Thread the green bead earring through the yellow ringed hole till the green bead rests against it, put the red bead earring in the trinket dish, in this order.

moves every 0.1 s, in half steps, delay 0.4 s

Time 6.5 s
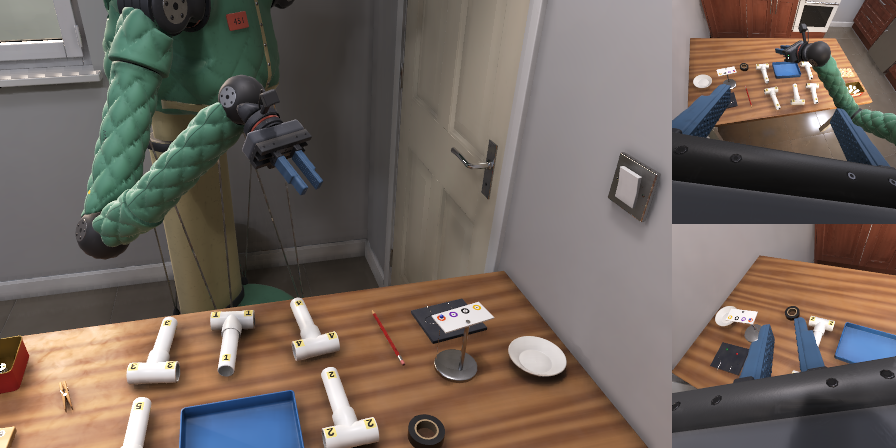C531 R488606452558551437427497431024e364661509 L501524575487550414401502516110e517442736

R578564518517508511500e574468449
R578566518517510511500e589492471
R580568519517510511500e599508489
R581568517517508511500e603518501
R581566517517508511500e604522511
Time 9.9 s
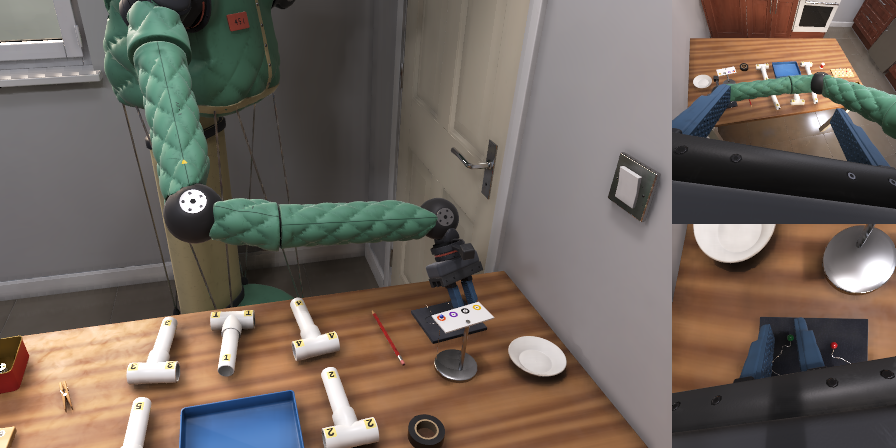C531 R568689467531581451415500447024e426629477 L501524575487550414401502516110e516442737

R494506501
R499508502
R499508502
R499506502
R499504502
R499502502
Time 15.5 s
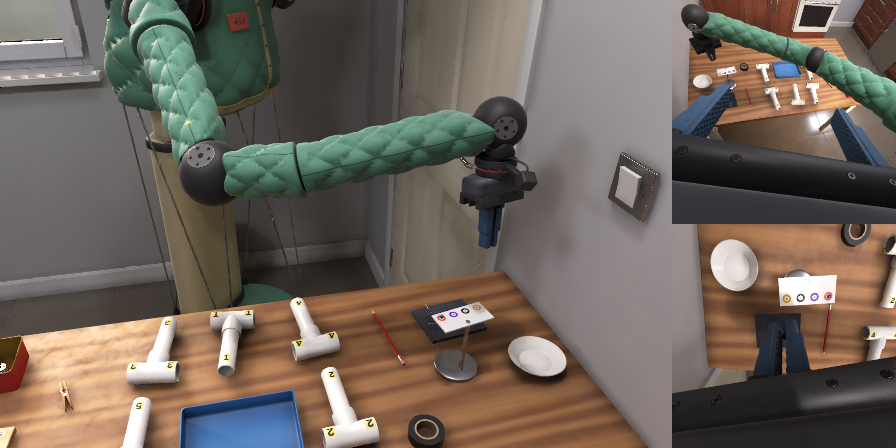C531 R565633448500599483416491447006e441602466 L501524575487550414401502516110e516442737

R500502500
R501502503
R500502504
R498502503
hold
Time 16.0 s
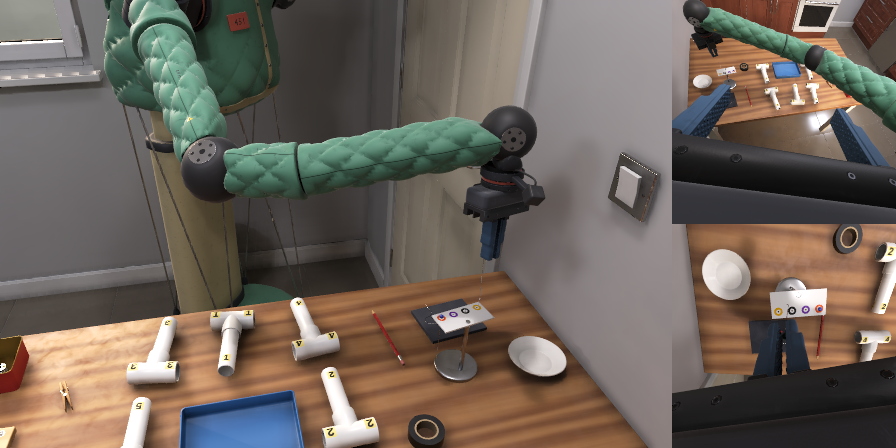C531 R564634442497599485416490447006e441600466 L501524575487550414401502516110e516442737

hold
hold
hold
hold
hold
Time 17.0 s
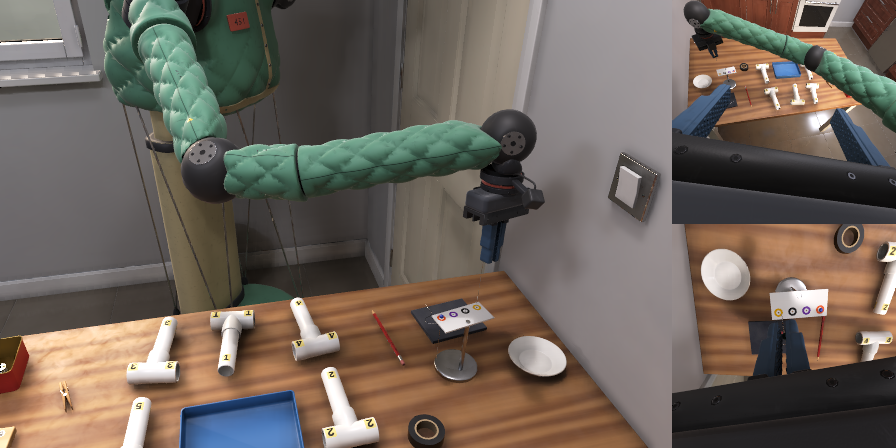C531 R564635442497599485416490447006e441601466 L501524575487550414401502516110e516442737

hold
hold
hold
hold
hold
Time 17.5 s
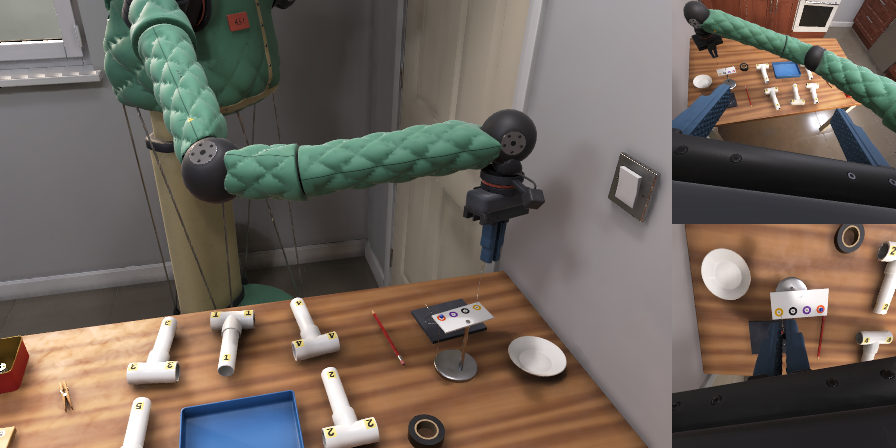C531 R564635442497599485416490447006e441601466 L501524575487550414401502516110e516442737

hold
hold
hold
hold
R501498503
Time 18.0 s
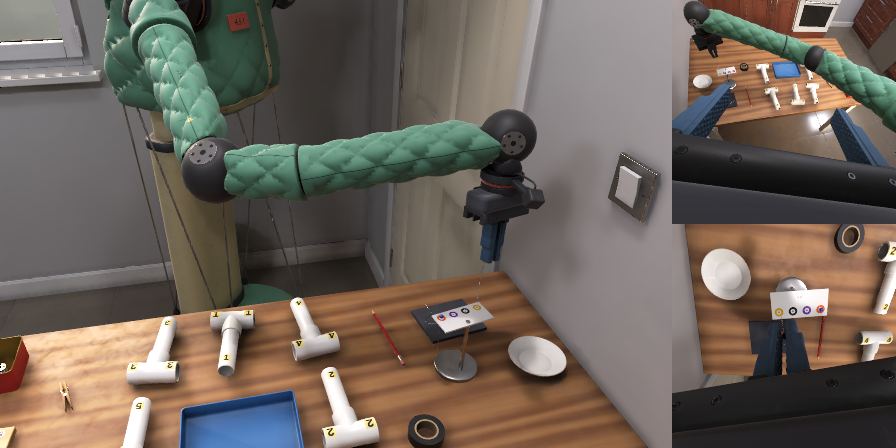C531 R564635442497599485416490447006e441601466 L501524575487550414401502516110e516442737

R502500504
R501500506
R500500504
R500502504
hold
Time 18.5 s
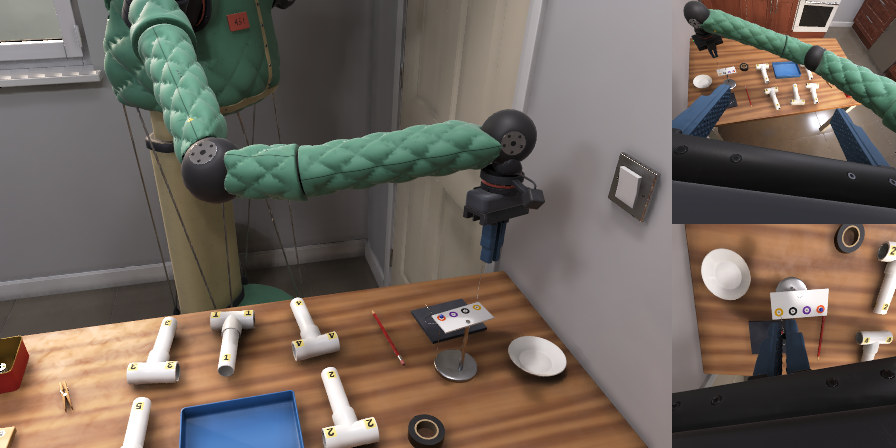C531 R565636442497599485416490447006e442601466 L501524575487550414401502516110e516442737

R498500503
R499500502
R499500502
hold
hold
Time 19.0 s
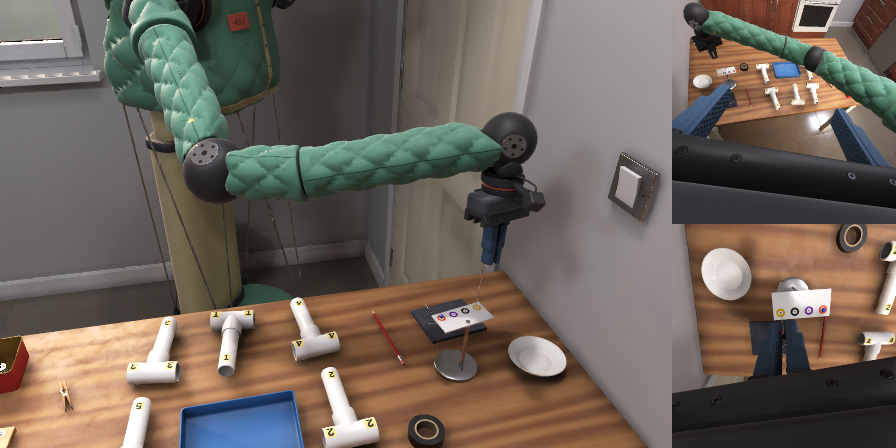C531 R565637443497599485416490447006e442601467 L501524575487550414401502516110e516442737

hold
hold
hold
hold
R499498502
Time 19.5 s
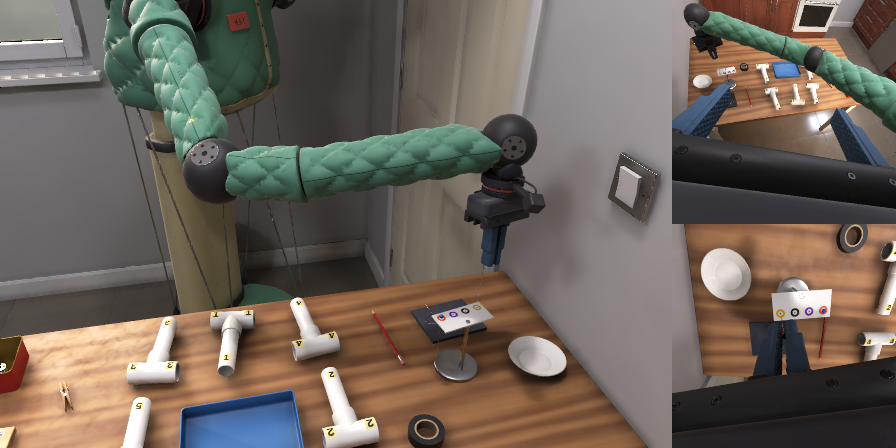C531 R565637442497599485416490447006e442601467 L501524575487550414401502516110e516442737

hold
hold
R498496503
hold
hold
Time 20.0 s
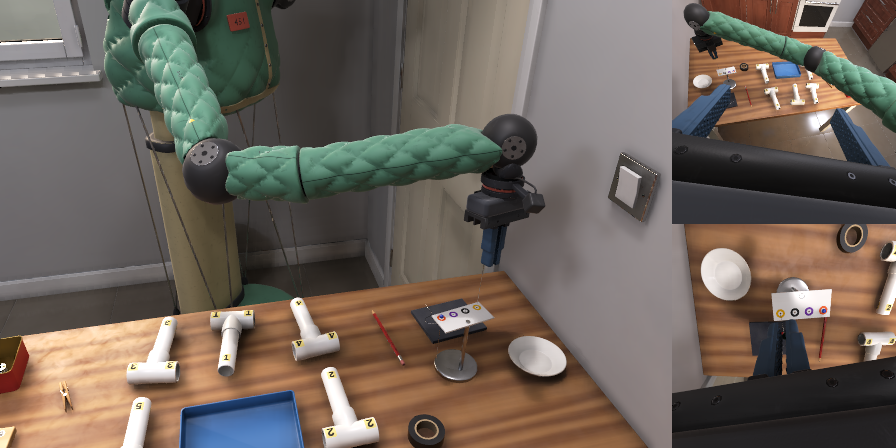C531 R565638442497599485416490447006e442601467 L501524575487550414401502516110e516442737

hold
R499500502
R499504502
R499506502
R499506502
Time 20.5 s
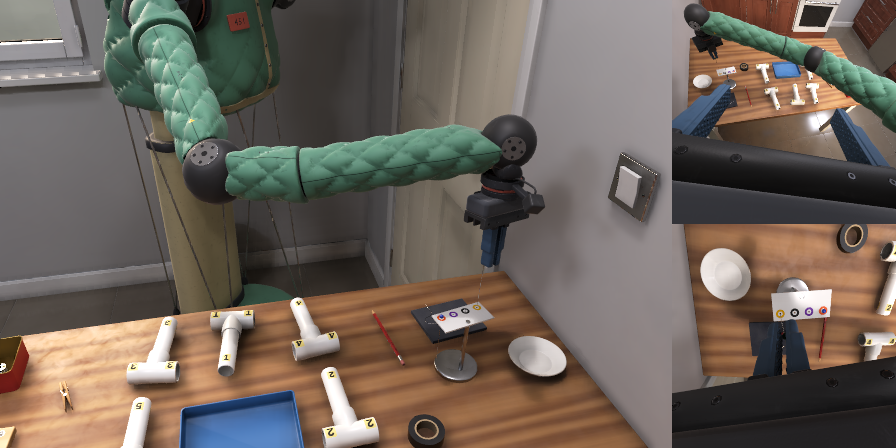C531 R565638442497599485416490447006e442601467 L501524575487550414401502516110e516442737

R499508502
R498510503
R498510503
R498510503
R499508502
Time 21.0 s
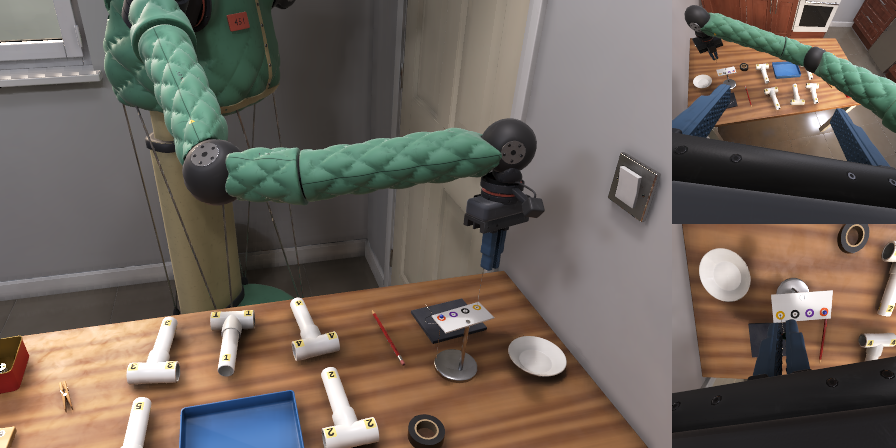C531 R565639442497599485416490447006e442602467 L501524575487550414401502516110e516442737

R499508502
hold
hold
hold
hold
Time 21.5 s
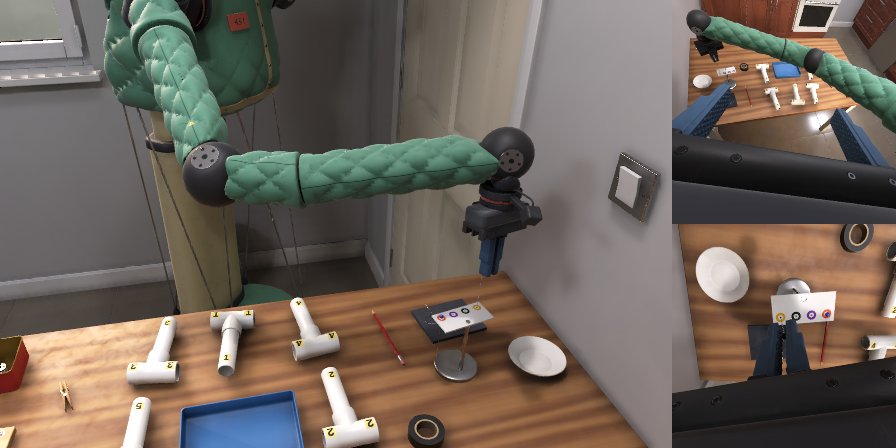C531 R565643442497599485416490447006e441603468 L501524575487550414401502516110e516442737

R500500504498500499500
R500506504496498495500
R498512503493498493500
R496514502492500490500
R498516503492500490500
R498518503490500489500
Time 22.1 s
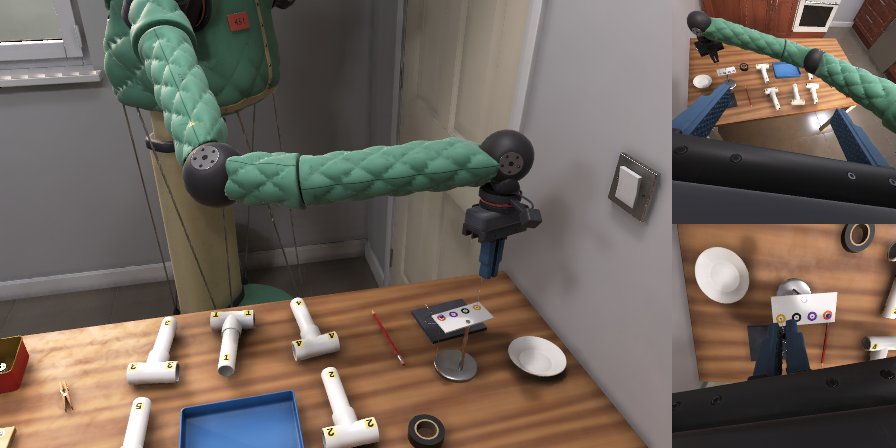C531 R565644442497599485416490447006e441604468 L501524575487550414401502516110e516442737

R501516506490498489500
R500518504490498489500
R498516503491500492500
R498516503491500492500
R500516504492500490500
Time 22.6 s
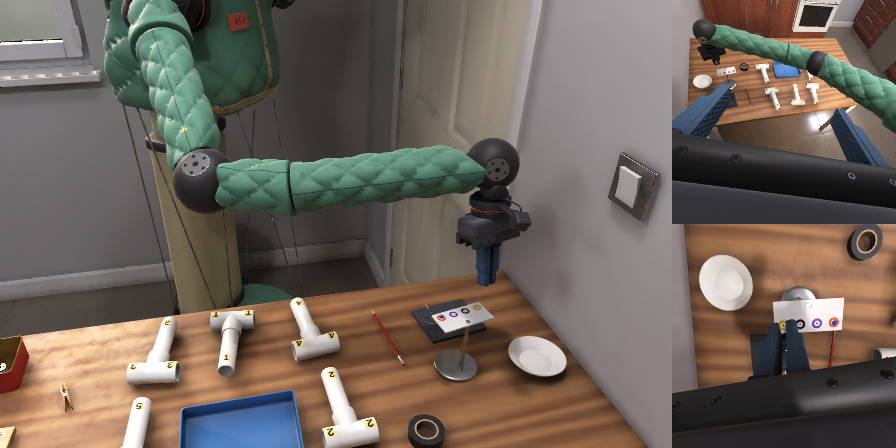C531 R565649442505597478415493447006e436607467 L501524575487550414401502516110e516442737

R498518503490498489500
R498516503490498489500
R498516503489500491500
R498518503491500492500
R500518504492498490500
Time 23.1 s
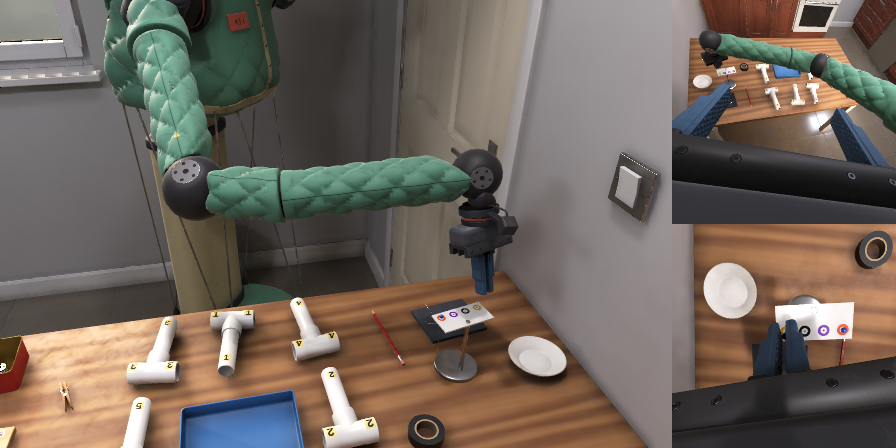C531 R565654443513595470415496447006e431610467 L501524575487550414401502516110e516442737

R500516504492498490500
R498516503492500490500
R499512502493500493500
R499506502494500494500
hold
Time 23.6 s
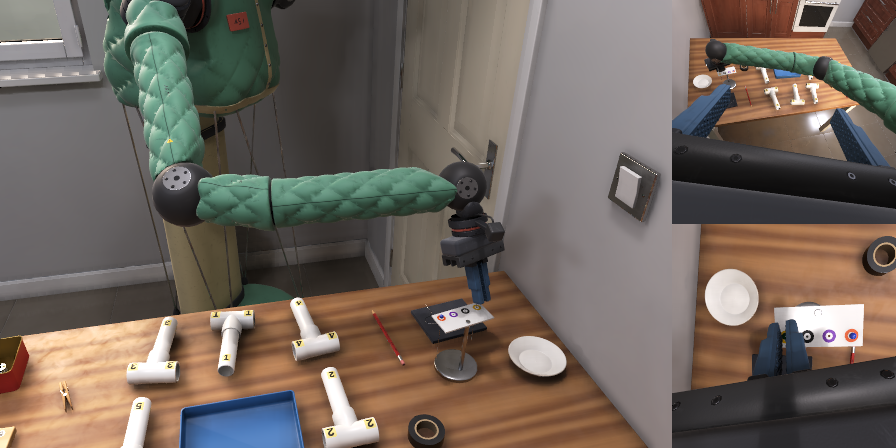C531 R565660443522590463415498447006e426613467 L501524575487550414401502516110e516442737

R500498504498500499500
hold
hold
R498496503500500500513
hold
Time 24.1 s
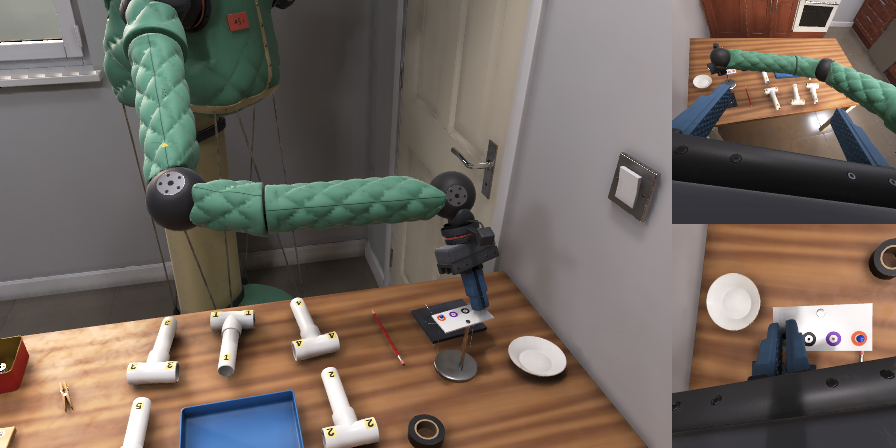C531 R565663443527587458416501447006e423616467 L501524575487550414401502516110e516442737

hold
R499496502
hold
hold
hold
hold
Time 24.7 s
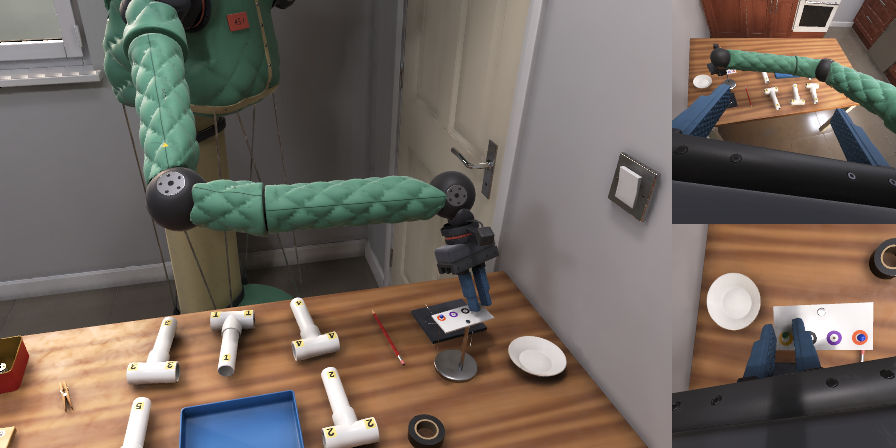C531 R565663443527587458416500446019e423616467 L501524575487550414401502516110e516442737

hold
hold
hold
hold
hold
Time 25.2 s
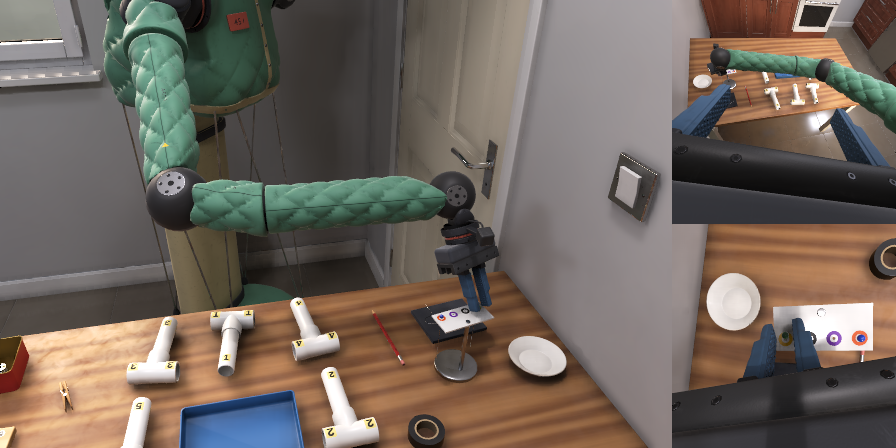C531 R565663443527587458416500446019e423616467 L501524575487550414401502516110e516442737

hold
hold
hold
hold
hold
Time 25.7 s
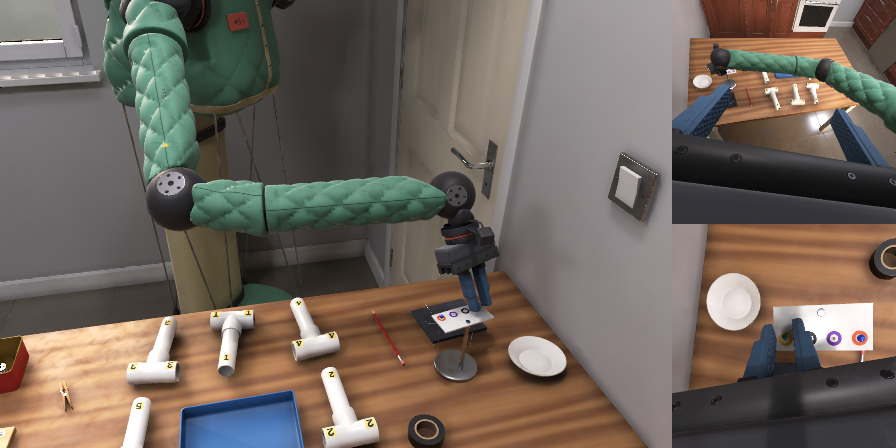C531 R565663443527587458416500446019e423616467 L501524575487550414401502516110e516442737

hold
hold
hold
hold
hold
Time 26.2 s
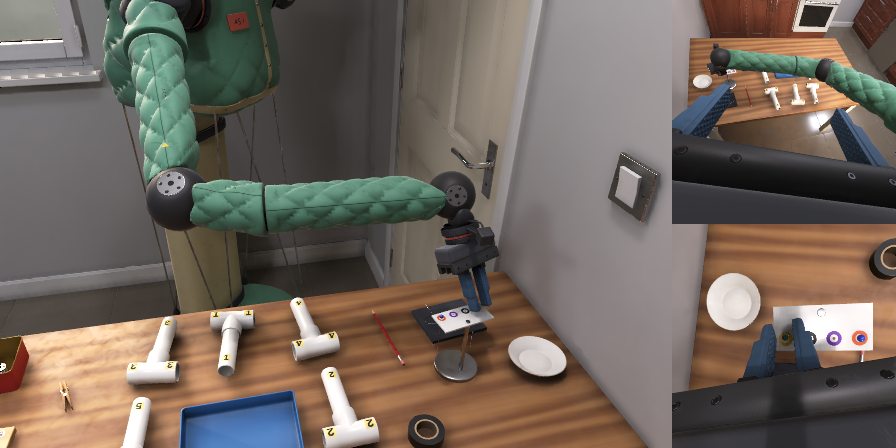C531 R565663443527587458416500446019e423616467 L501524575487550414401502516110e516442737

hold
hold
hold
hold
hold
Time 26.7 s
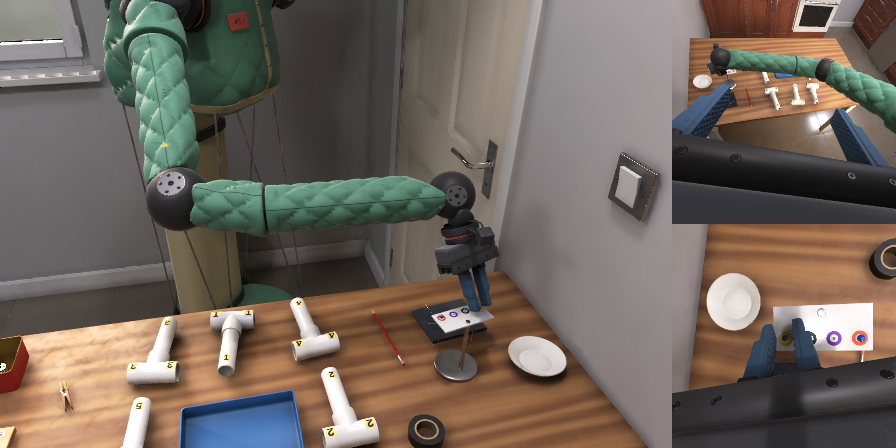C531 R565663443527587458416500446019e423616467 L501524575487550414401502516110e516442737

hold
R496480510498500499505
R492466521
R482460541498500499500
R473470559497498498500
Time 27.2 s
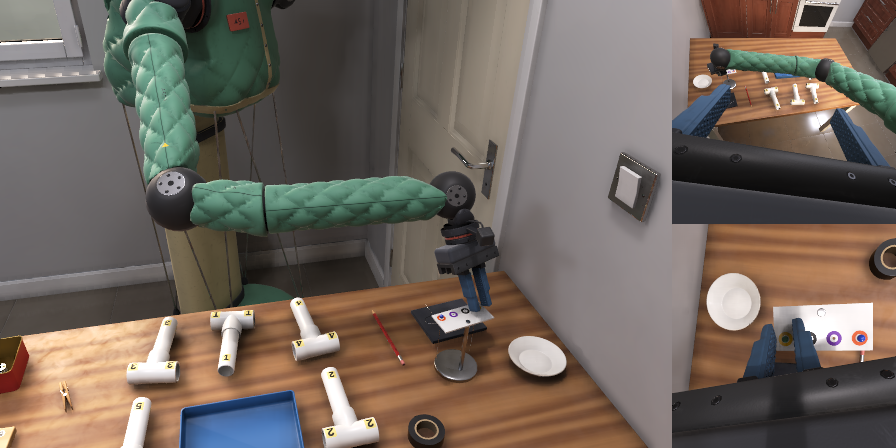C531 R565663443527587458416500446019e423616467 L501524575487550414401502516110e516442737

R468504567494498499500
R468540570495498497500
R474574557495498497500
R480594539495496497500
R489600526495496497500
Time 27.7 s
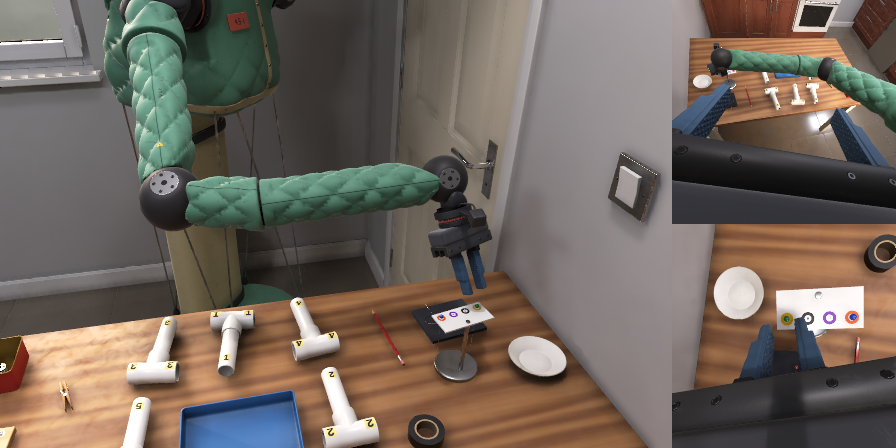C531 R562657450528586457416500446024e420615466 L501524575487550414401502516110e516442737

R491594518
R492576514497500498500
R492550509
R494522506
hold
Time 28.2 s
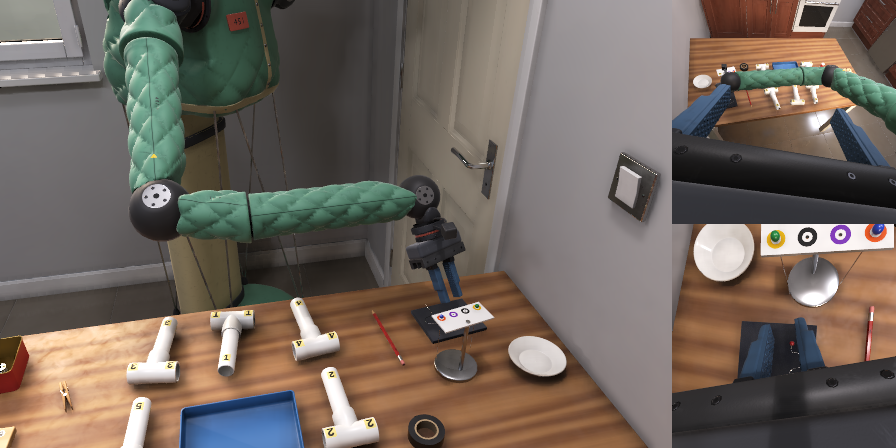C531 R556676462532583454417500444024e413624470 L501524575487550414401502516110e516442737

hold
hold
hold
hold
R502496501
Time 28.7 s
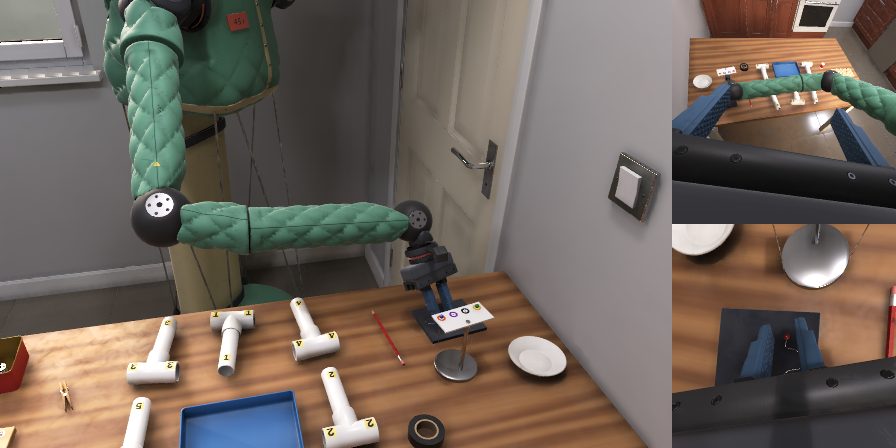C531 R554689464532582452417500444024e412629473 L501524575487550414401502516110e516442737

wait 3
R499506502500498500500
R498514503
R498518503
R498516503
R499512502
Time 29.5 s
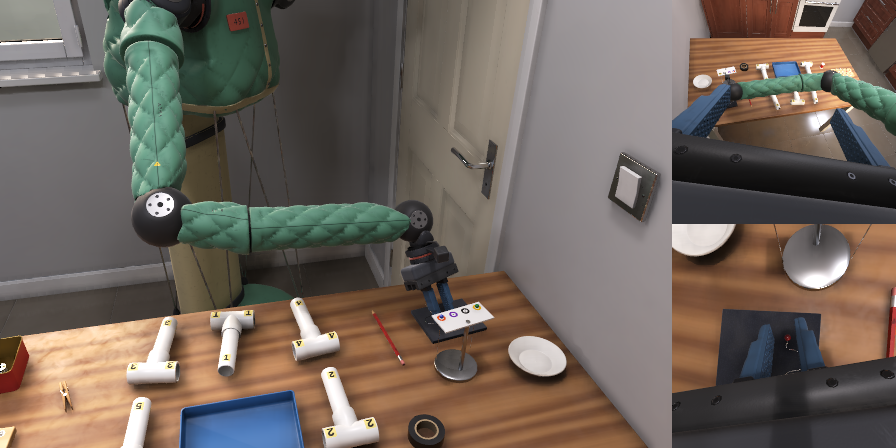C531 R555689464532582452417500444024e412629473 L501524575487550414401502516110e516442737

R499506502
hold
hold
hold
R499496502499500502497
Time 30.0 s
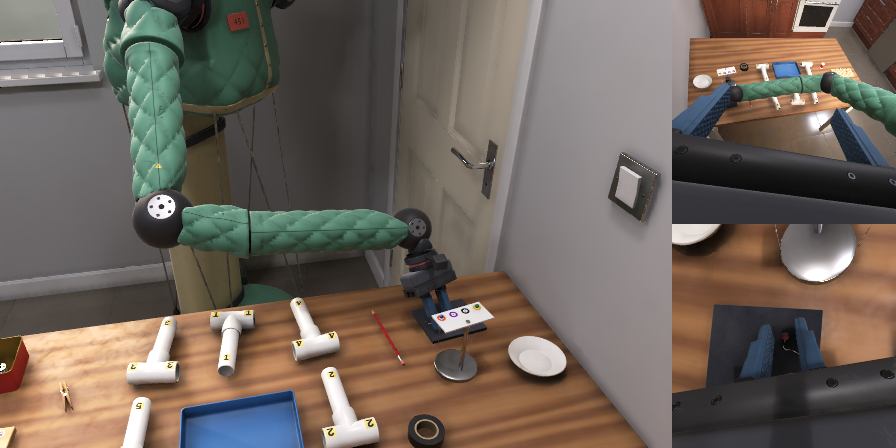C531 R554693464533582453418500443024e412630474 L501524575487550414401502516110e516442737

hold
R501496503500500500500
R501498503500500500497
hold
R498496503500500500497
hold
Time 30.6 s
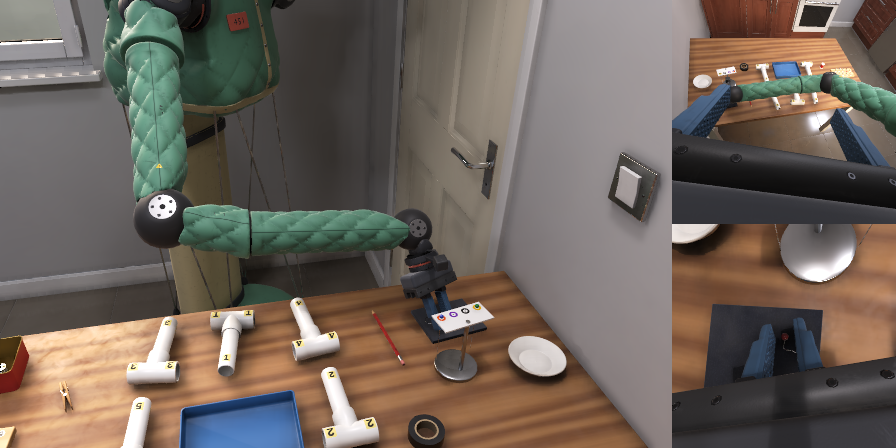C531 R554694464532582453418499443021e412630474 L501524575487550414401502516110e516442737

R499496502500500500497
hold
R499496502500500500497
hold
R499496502498500499497
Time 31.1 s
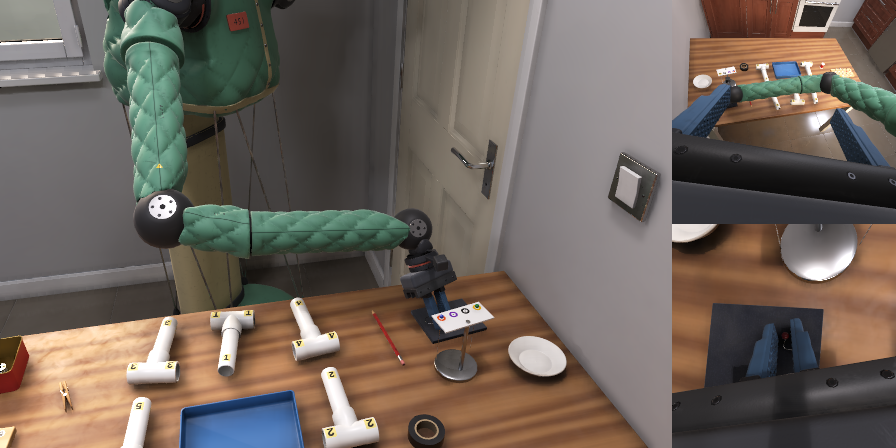C531 R554694464532582453418499443013e412630475 L501524575487550414401502516110e516442737

hold
hold
hold
hold
R499484502
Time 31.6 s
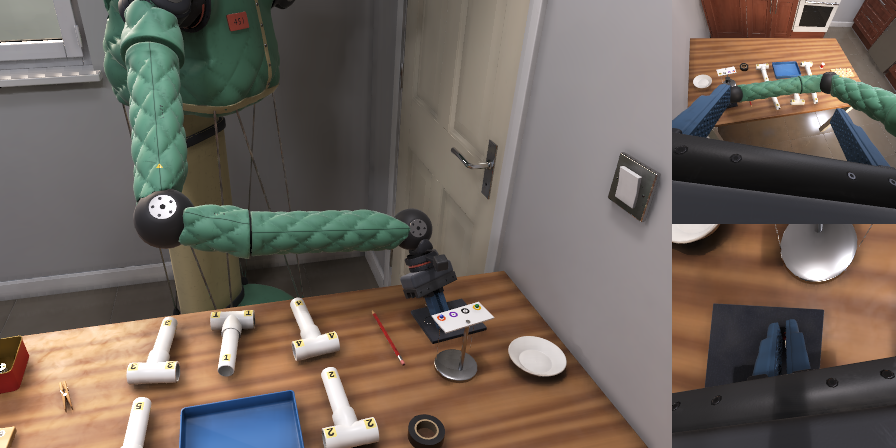C531 R555694464532582452418499443007e412630475 L501524575487550414401502516110e516442737

R499470502
R499452502
R499438502
R502418501
R506410499500502500500
R517408496e530470486
R530416493498502499500
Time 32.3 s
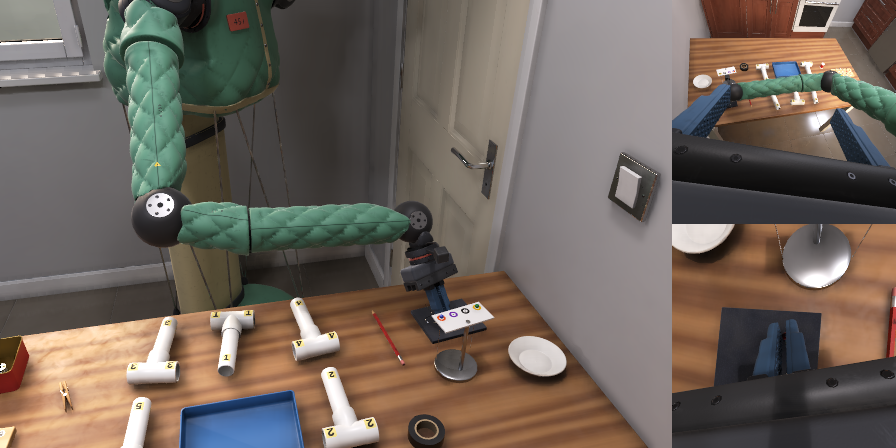C531 R554687464532582452418499443007e412629473 L501524575487550414401502516110e516442737

R548430487498504499500
R563446483498504499500
R575462474498504499500
R583474469497504498500
R584486460
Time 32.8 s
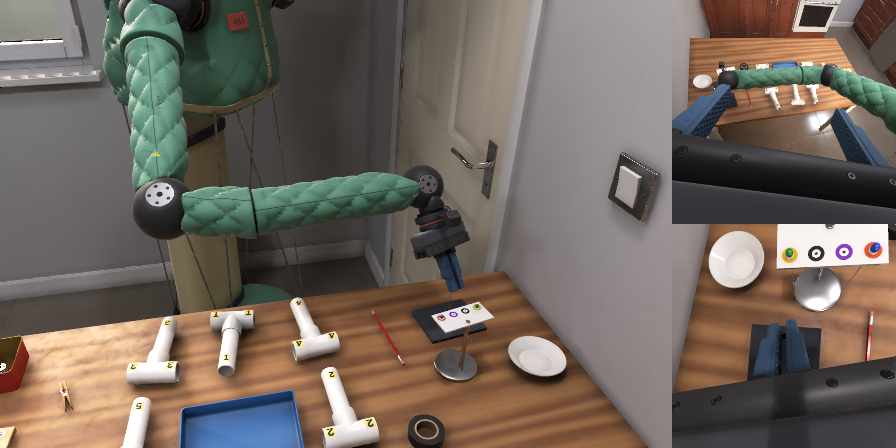C531 R559666463532581451417500444007e415622469 L501524575487550414401502516110e516442737

R579492453497502498500e587470516
R573494444498504496500e584454510
R565494441e578462515
R552496447498502499500e569470517
R542496455498502499500e562462510
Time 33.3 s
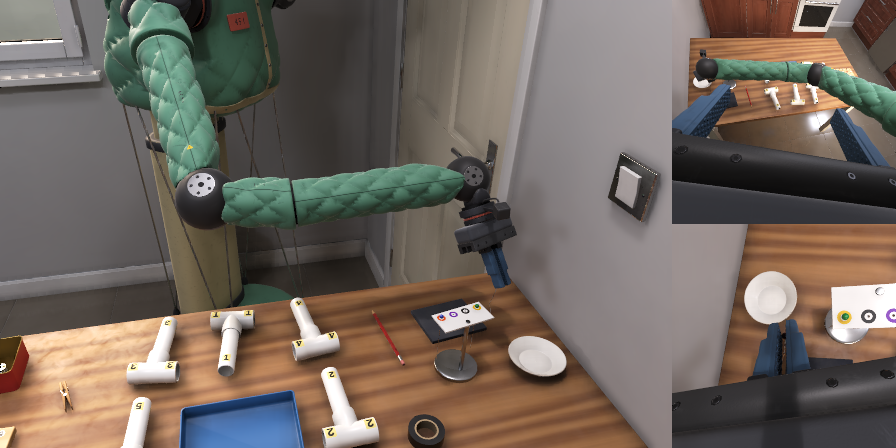C531 R580660454531580449415499447007e434619473 L501524575487550414401502516110e516442737

R531494465e549466509
R520494475
R506498490
R501496498
hold
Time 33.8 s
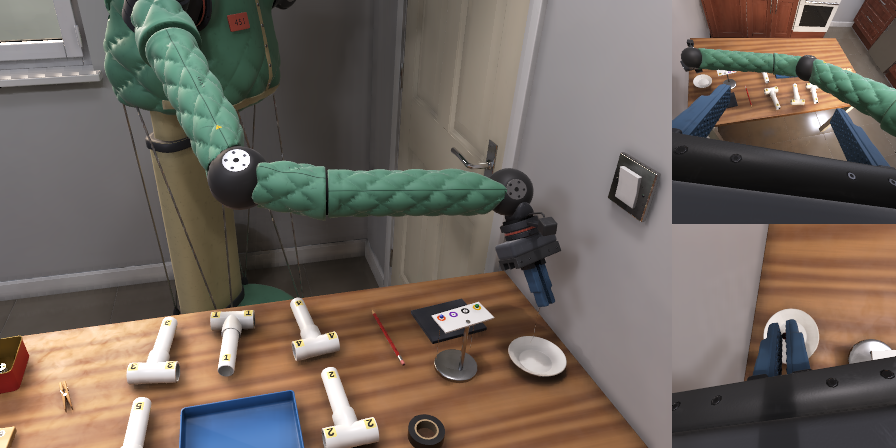C531 R595660440531579448414500449007e450608474 L501524575487550414401502516110e515442737

hold
hold
hold
hold
R497498501
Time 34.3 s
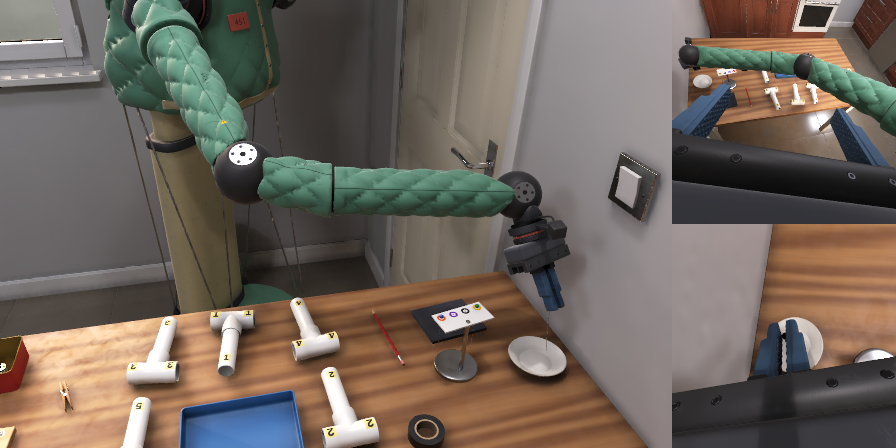C531 R597659438531579448414500449007e453606475 L501524575487550414401502516110e515442737

hold
R497496501
hold
hold
hold
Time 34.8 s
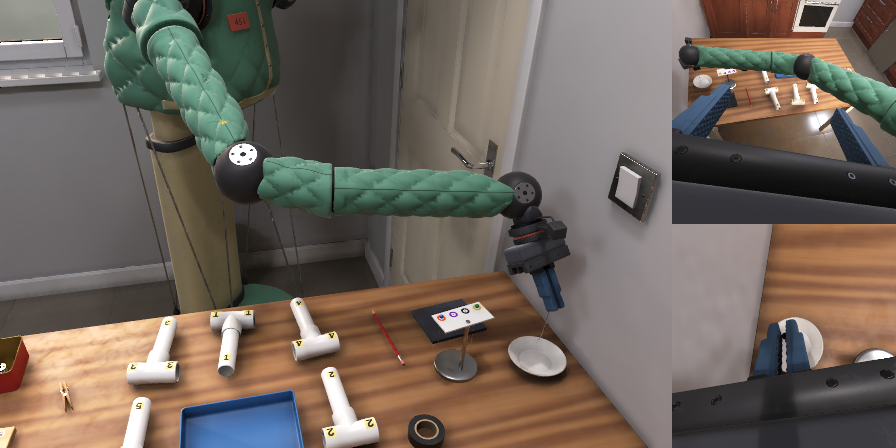C531 R597660437531579448414500449007e453606475 L501524575487550414401502516110e516442737

hold
hold
R499510502
R498528503
R498550503
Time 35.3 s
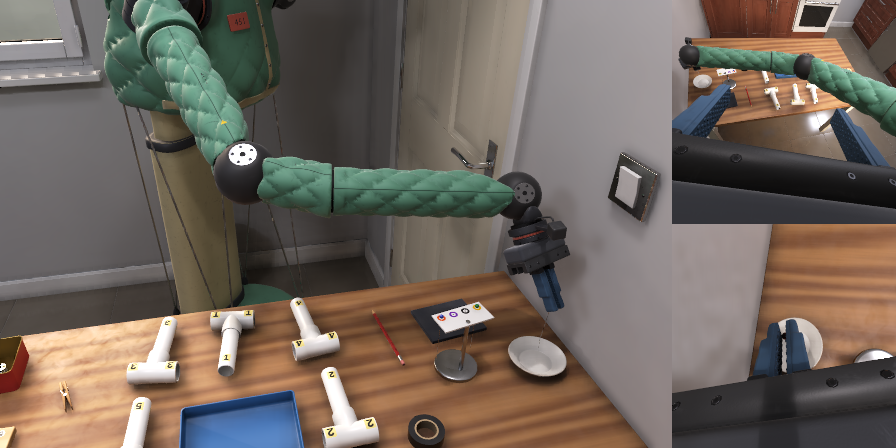C531 R597660437531579448414500449007e453606475 L501524575487550414401502516110e516442737

R498562503498500499500
R498568503e525508520
R496566502e527500517
R497558501
R495562504
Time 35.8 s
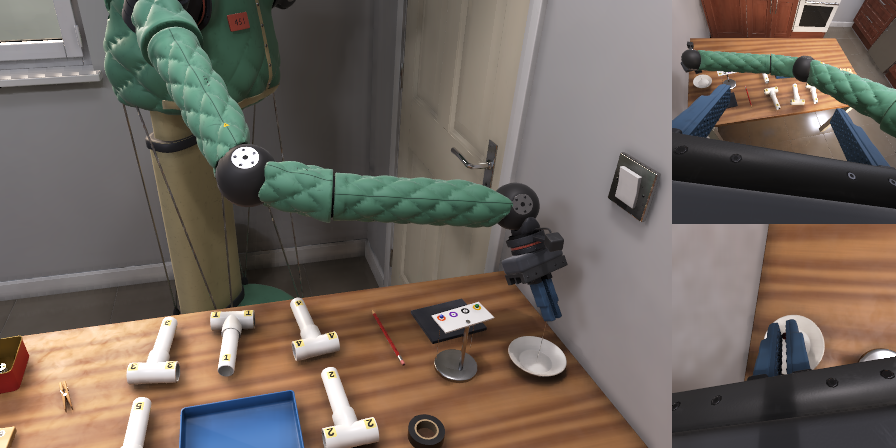C531 R597667438531579448414500449007e454608476 L501524575487550414401502516110e516442737

R498556503
R499548502
R498538503
R496526502e528502520
R498512503e527496514
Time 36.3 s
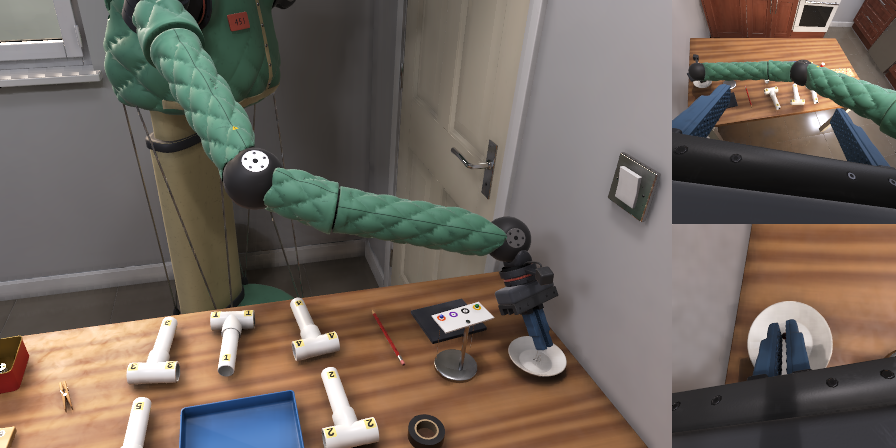C531 R597685438531579447414500449007e456611480 L501524575487550414401502516110e516442737

hold
hold
hold
R499496502
R499496502500500500512
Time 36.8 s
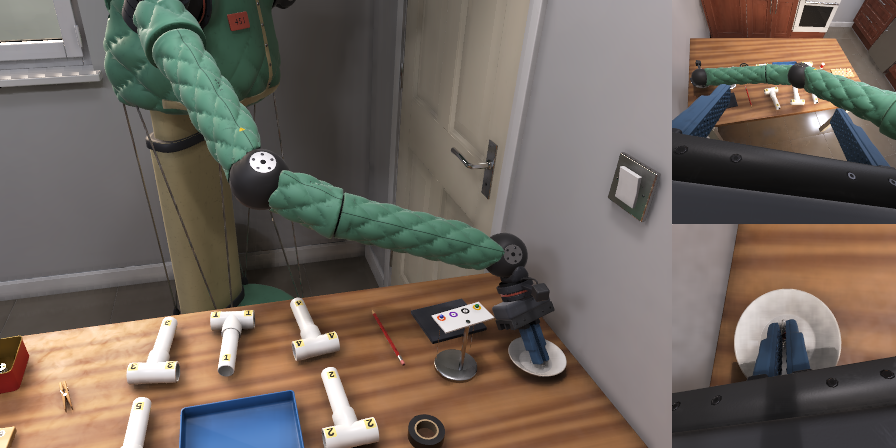C531 R597693438531579447414500449007e458613483 L501524575487550414401502516110e516442737

hold
hold
hold
R499492502
R497474501
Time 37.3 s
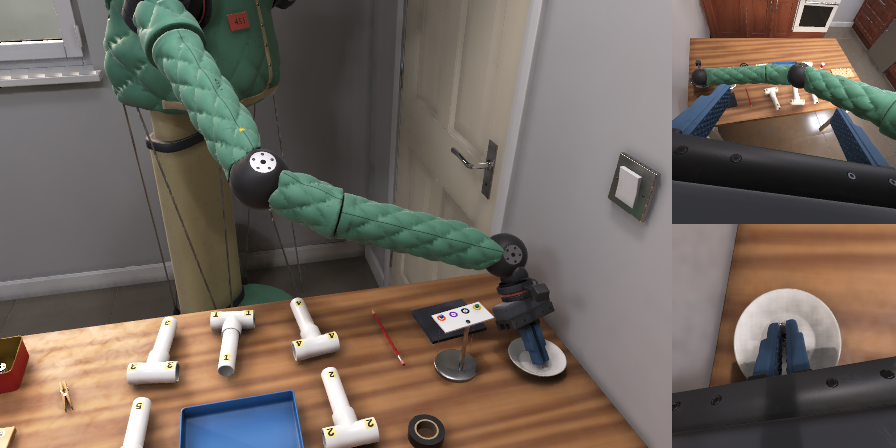C531 R597693438531579447414500449007e459613483 L501524575487550414401502516110e516442737

R496450502
R496424502
R496406502500500500521
R491398506
R482400514
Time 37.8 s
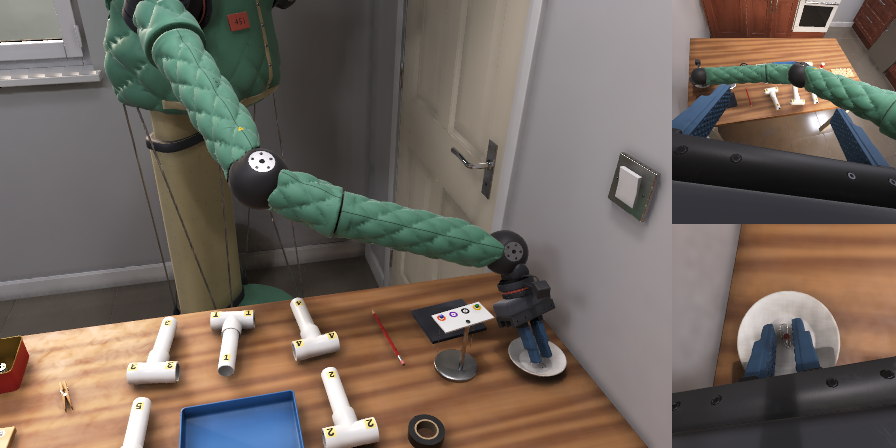C531 R597690438531579447414500449019e458613482 L501524575487550414401502516110e516442737

R467408522
R459420528
R458440530
R465460526
R480480513
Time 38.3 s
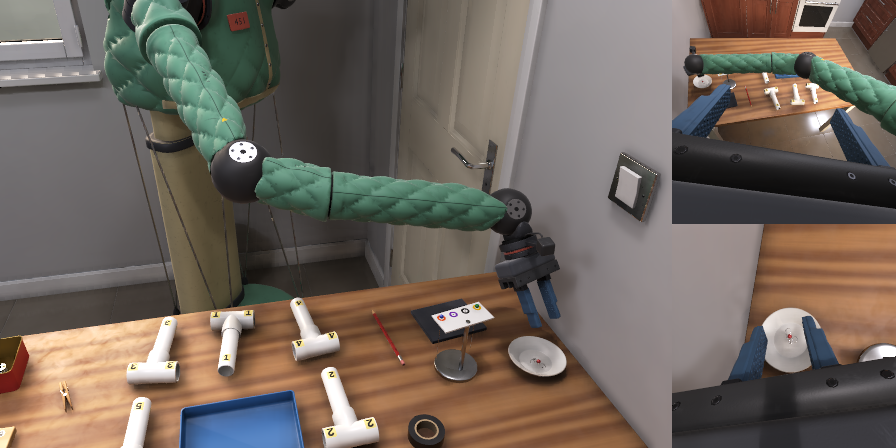C531 R594667440531579447414500449040e452605474 L501524575487550414401502516110e516442737

hold
hold
hold
hold
hold
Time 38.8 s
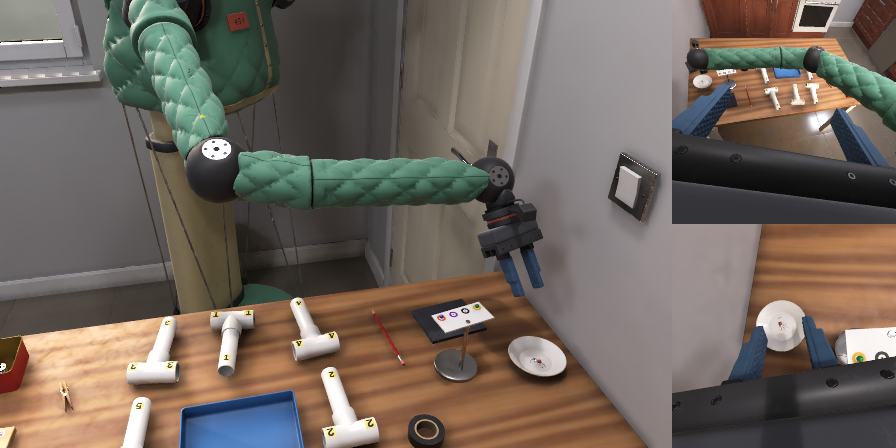C531 R587655445531579447414500449040e443601467 L501524575487550414401502516110e516442737

hold
hold
hold
hold
hold
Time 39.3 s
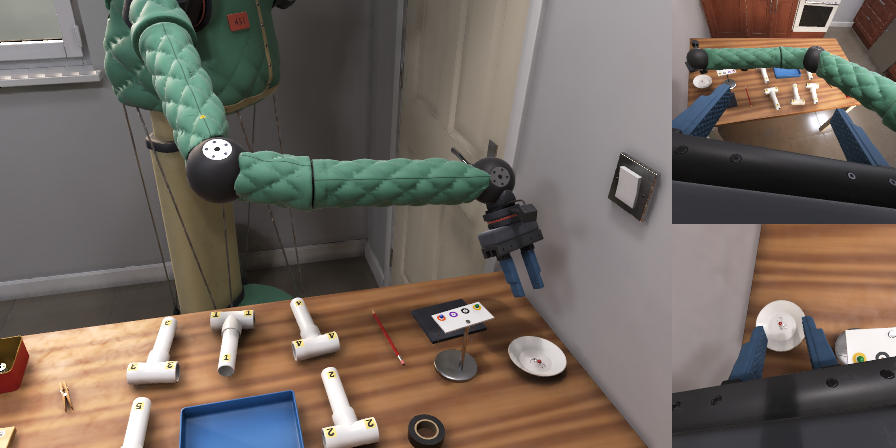C531 R587656445531579447414500449040e443601467 L501524575487550414401502516110e516442737

hold
hold
hold
hold
hold
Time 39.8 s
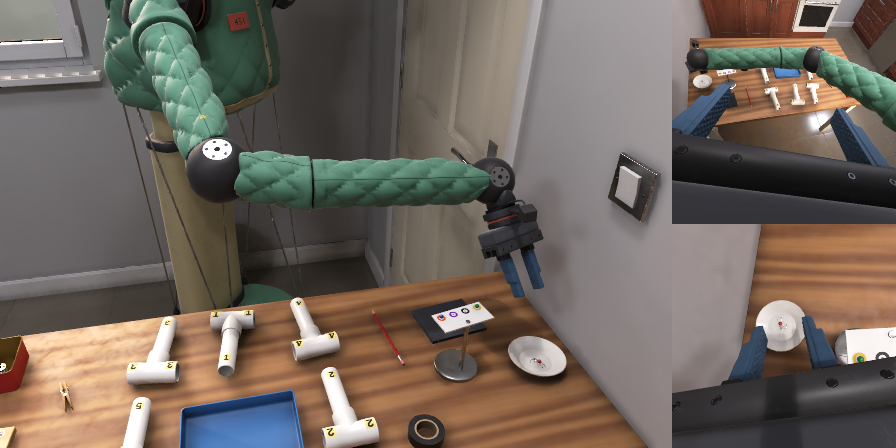C531 R587656445531579447414500449040e443601467 L501524575487550414401502516110e516442737

hold
hold
hold
hold
hold
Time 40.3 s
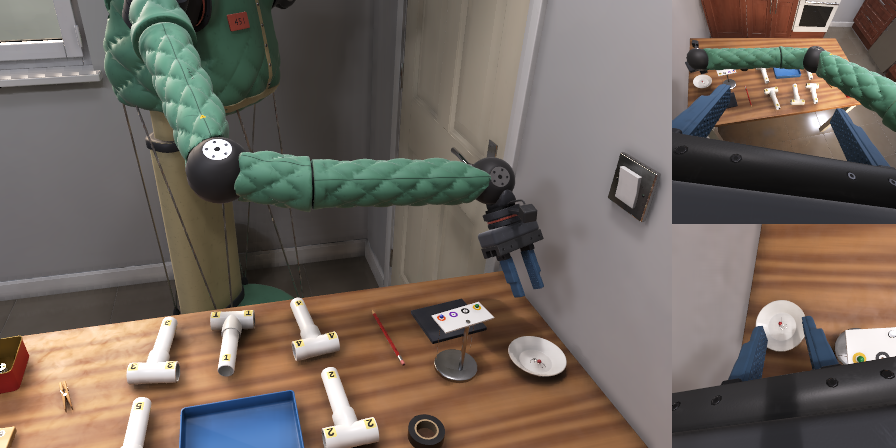C531 R587656445531579447414500449040e443601467 L501524575487550414401502516110e516442737

done
